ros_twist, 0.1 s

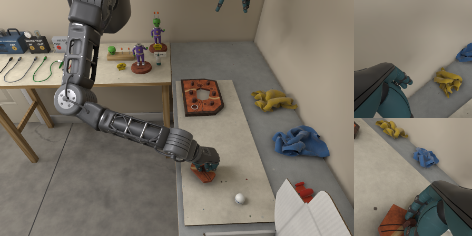R 434 -557 56, 0 0 -100, 94 35 0, 10, tips 15 32 124, 24 58 125, 6 57 124, -10 40 61. L 532 3 412, 0 0 -100, -100 0 0, 96, tips 15 12 123, 21 -106 124, 4 -106 125, -13 -107 122. Base. Camera 362 -1014 762, -4 71 -71, 100 6 0

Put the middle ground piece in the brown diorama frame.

right_twist: {linear: {x: 0.004, y: -0.002, z: 0.053}, angular: {x: 0.00, y: 0.00, z: 0.00}}
right_gripper: {position: 0.000}
right_thumb: {thumb_x: 0.000, thumb_y: 0.000, thumb_z: 0.000}
right_index: {index_x: -0.006, index_y: -0.011, index_z: -0.008}
right_middle: {middle_x: 0.000, middle_y: 0.000, middle_z: 0.000}
right_ring: {ring_x: 0.000, ring_y: 0.000, ring_z: 0.000}
left_twist: {linear: {x: 0.000, y: 0.000, z: 0.000}, angular: {x: 0.00, y: 0.00, z: 0.00}}
left_gripper: {position: 0.096}
left_thumb: {thumb_x: 0.000, thumb_y: 0.000, thumb_z: 0.000}
left_index: {index_x: 0.000, index_y: 0.000, index_z: 0.000}
left_middle: {middle_x: 0.000, middle_y: 0.000, middle_z: 0.000}
left_ring: {ring_x: 0.000, ring_y: 0.000, ring_z: 0.000}
cmd_vel: {linear: {x: 0.000, y: 0.000}, angular: {z: 0.00}}
